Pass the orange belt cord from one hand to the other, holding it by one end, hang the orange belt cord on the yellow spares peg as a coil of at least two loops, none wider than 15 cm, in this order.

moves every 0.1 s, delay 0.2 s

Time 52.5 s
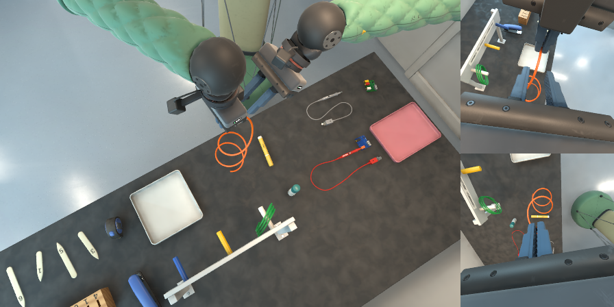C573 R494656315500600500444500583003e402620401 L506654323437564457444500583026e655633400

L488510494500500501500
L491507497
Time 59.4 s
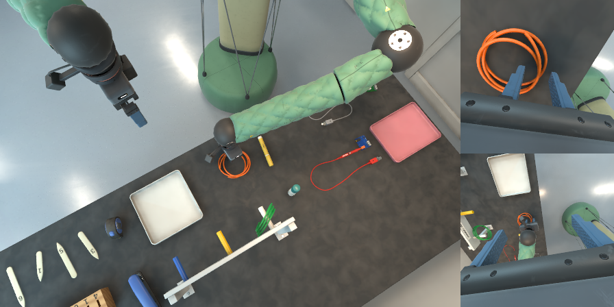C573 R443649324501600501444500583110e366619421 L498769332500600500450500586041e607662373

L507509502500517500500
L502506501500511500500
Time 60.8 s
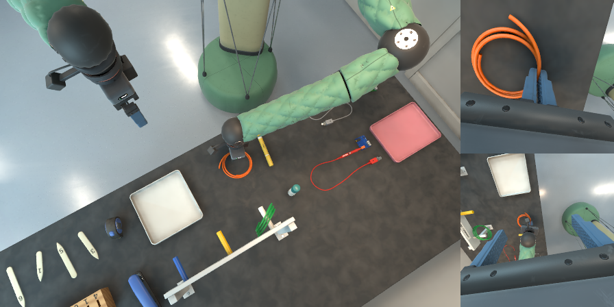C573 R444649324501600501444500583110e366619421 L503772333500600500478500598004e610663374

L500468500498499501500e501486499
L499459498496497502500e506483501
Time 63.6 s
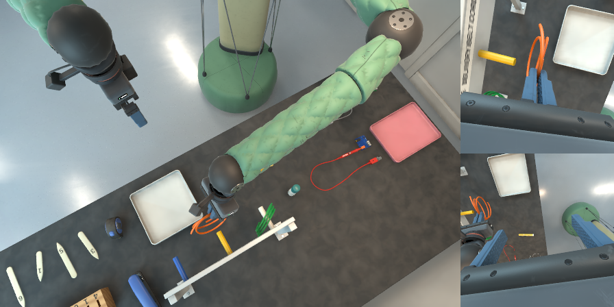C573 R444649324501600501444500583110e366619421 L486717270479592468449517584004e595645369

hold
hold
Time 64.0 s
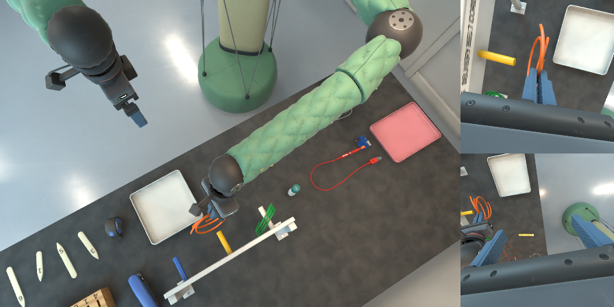C573 R443649323501600501444500583110e366619421 L486717270479592468449517584004e594645369

hold
hold
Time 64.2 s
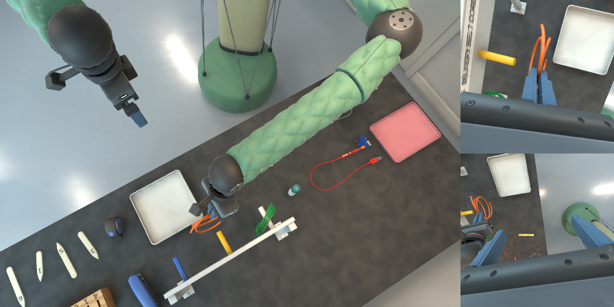C573 R444649324501600501444500583110e366619421 L486717270479592468449517584004e594645369

hold
hold
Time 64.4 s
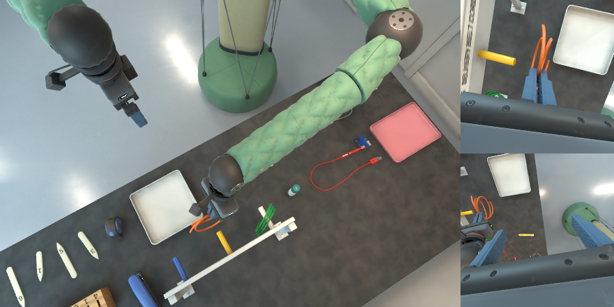C573 R444649324501600501444500583110e366619421 L486717270479592468449517584004e595645369

hold
hold
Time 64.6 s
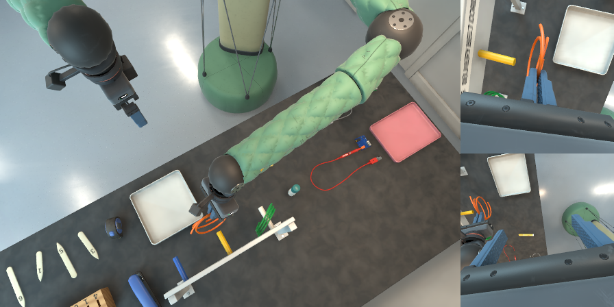C573 R444649323501600501444500583110e366619421 L486717270479592468449517584004e595645369

hold
hold
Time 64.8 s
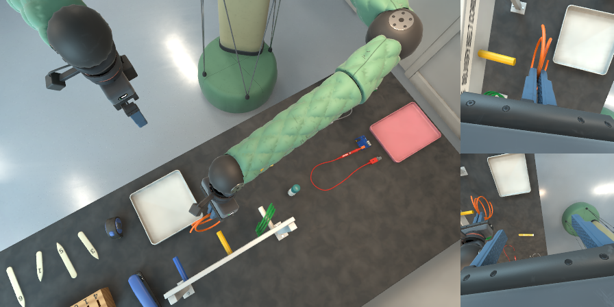C573 R444649323501600501444500583110e366619421 L486717270479592468449517584004e595645369

hold
hold
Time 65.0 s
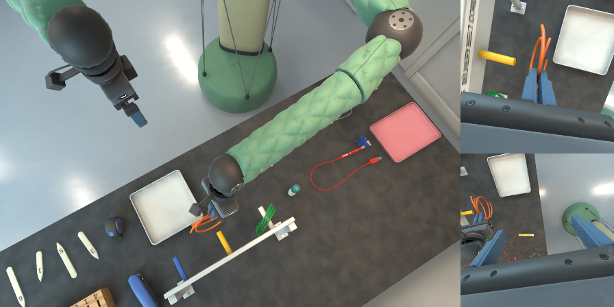C573 R444649324501600501444500583110e366619421 L486717270479592468449517584004e595645369

hold
hold
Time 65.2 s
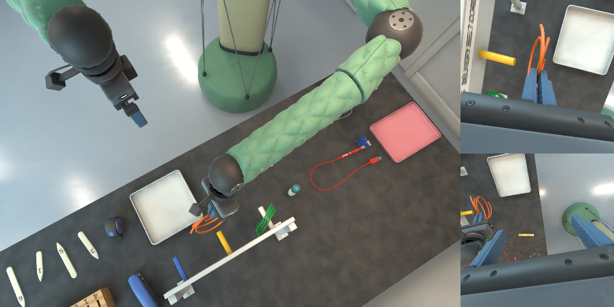C573 R444649324501600501444500583110e366619421 L486717270479592468449517584004e595645369

hold
hold
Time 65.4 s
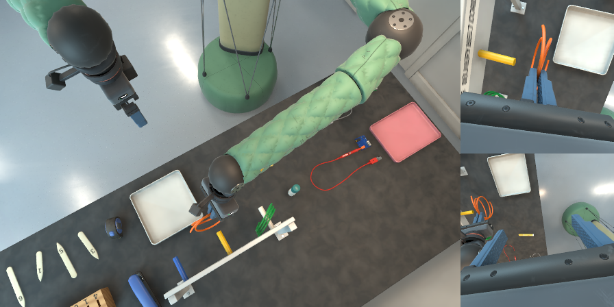C573 R444649324501600501444500583110e366619421 L486717270479592468449517584004e595645369

hold
hold
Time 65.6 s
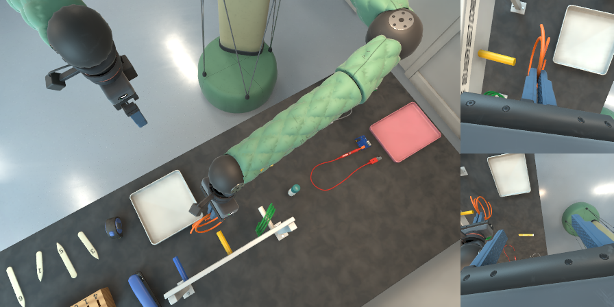C573 R444649324501600501444500583110e366619421 L486717270479592468449517584004e595645369

hold
hold
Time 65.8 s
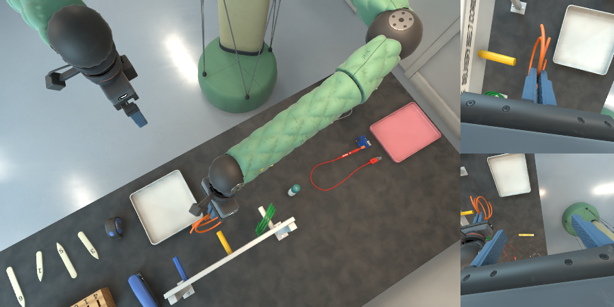C573 R444649324501600501444500583110e366619421 L486717270479592468449517584004e595645369

L503498497
L506499493
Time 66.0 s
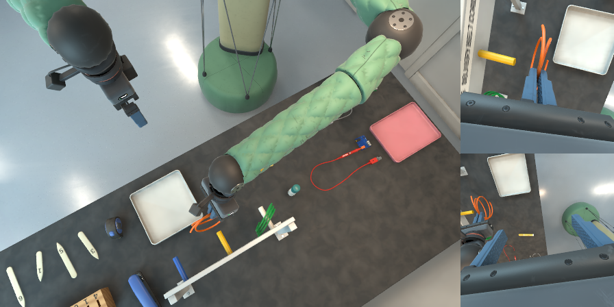C573 R444649324501600501444500583110e366619421 L486717270479592468449517584004e595645369

L509499488
L510499485
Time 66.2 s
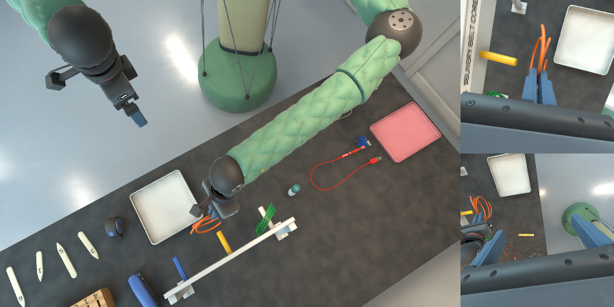C573 R444649324501600501444500583110e366619421 L486717269479592468449517584004e594645369

L513499482
L515500480
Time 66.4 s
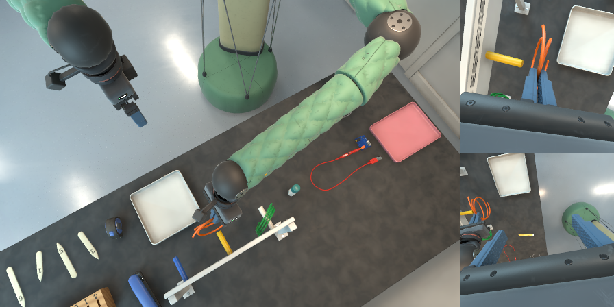C573 R444649324501600501444500583110e366619421 L488717266479592468449517584004e594646369

L516500479
L515500481
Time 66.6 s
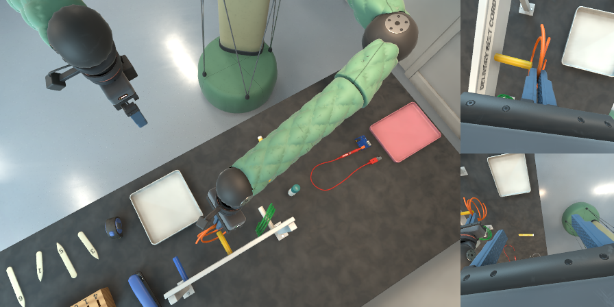C573 R444649323501600501444500583110e366619421 L491717261479593469449517584004e593647368

L513503486e482512497
L511506491e482511497
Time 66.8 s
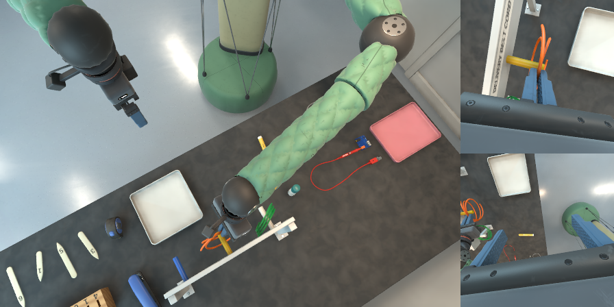C573 R444649323501600501444500583110e366619421 L494718257479593469449517584004e592648368

L507506496
L504503499
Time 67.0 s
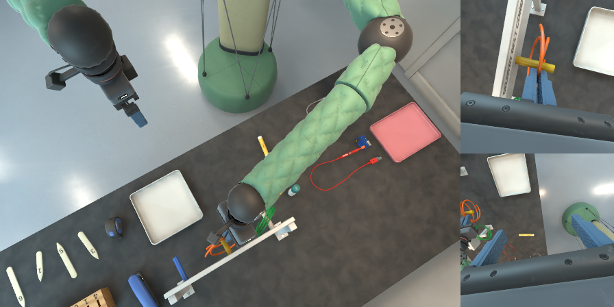C573 R444649324501600501444500583110e366619421 L497719254479592468449517584004e591649368

L502505502
hold
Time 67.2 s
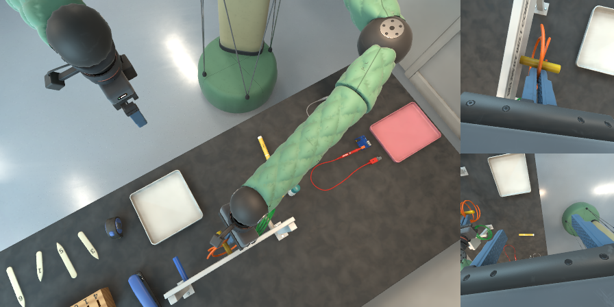C573 R444648323501600501444500583110e366618421 L498720253479592468449517584004e591649368

hold
hold
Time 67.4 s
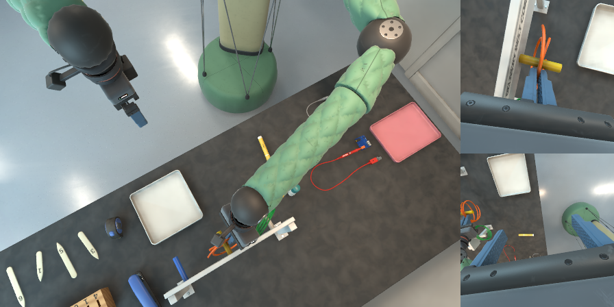C573 R444649324501600501444500583110e366619421 L498721253479592468449517584004e591650368

hold
hold
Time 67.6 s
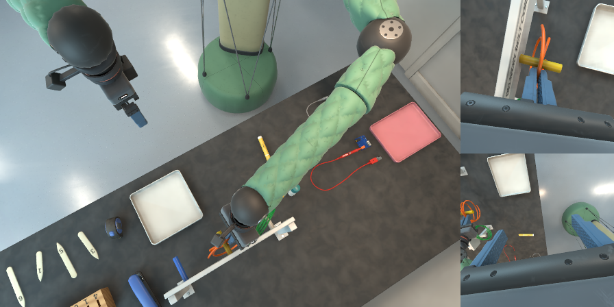C573 R444649323501600501444500583110e366619421 L498721253479592468449517584004e591650368

L500497502
hold
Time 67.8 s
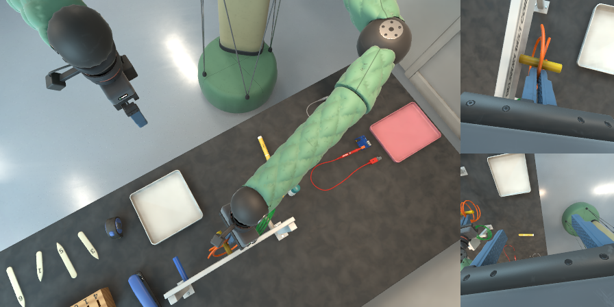C573 R444649324501600501444500583110e366619421 L498721253479592468449517584004e591650368

hold
hold
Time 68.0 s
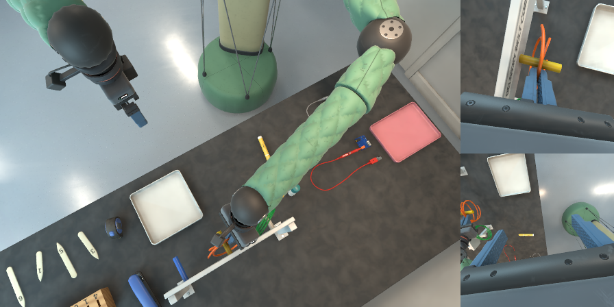C573 R444649324501600501444500583110e366619421 L498721253479592468449517584004e591650368

hold
L500498502500500500519
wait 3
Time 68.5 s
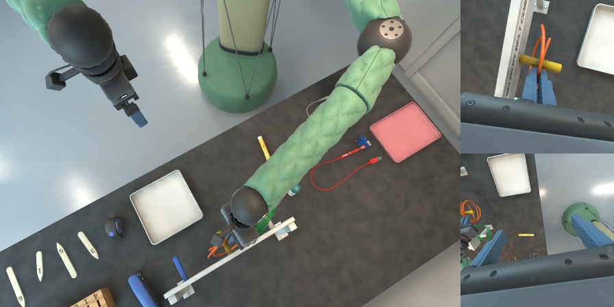C573 R444649323501600501444500583110e366619421 L498721253479592468449517584004e591650368

L500495502
L499488503
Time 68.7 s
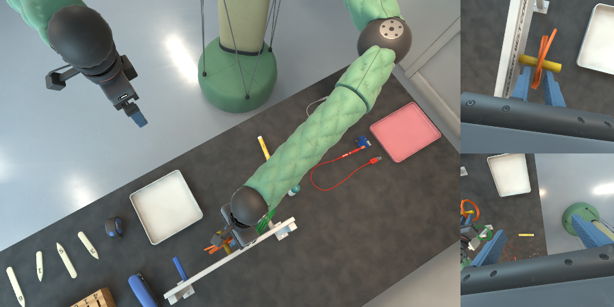C573 R444649323501600501444500583110e366619421 L498721253479592468449517584023e591650368

L498479505
L497471509
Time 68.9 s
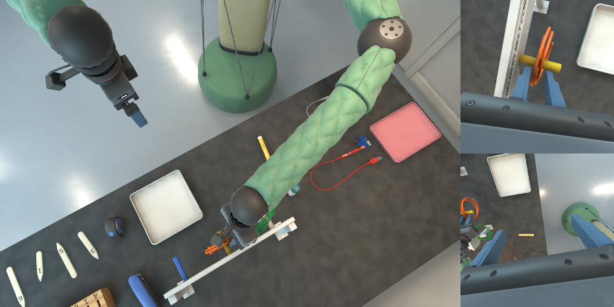C573 R444649323501600501444500583110e366619421 L498721253479592468449517584023e592650368

R500498502 L496468515e493489498
L491466522
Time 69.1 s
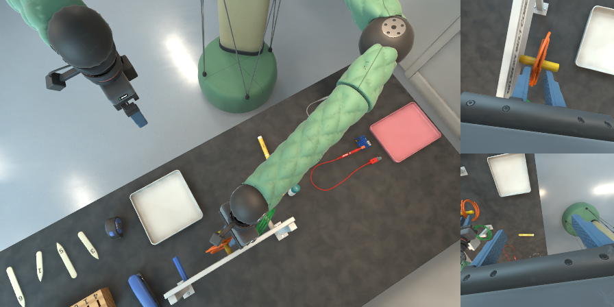C573 R444649323501600501444500583110e366619421 L498717254479592468449517584023e592648368

L486468528500500500540
L481470532501500500540
